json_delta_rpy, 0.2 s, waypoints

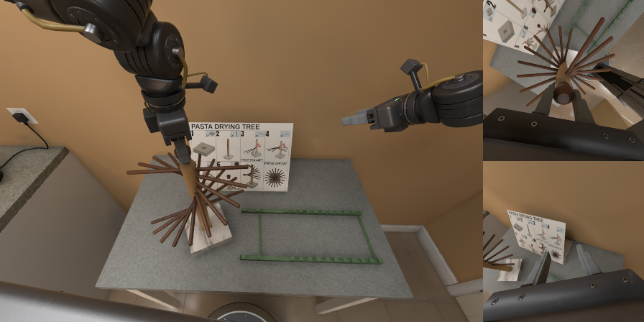R 610 -232 427, 59 49 -64, 64 -77 0, 51. L 415 183 433, 0 1 -100, -87 -50 0, 34. Base. Head 8 48. Camera 128 11 745, 66 9 -74, 14 -99 0

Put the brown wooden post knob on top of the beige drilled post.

{"right": {"position": {"x": 0.3, "y": 0.2, "z": -0.1}}, "left": {"position": {"x": 2.2, "y": 0.2, "z": -5.1}, "rotation": {"roll": 0.0, "pitch": -0.1, "yaw": 0.0}, "grip": 0.01}}
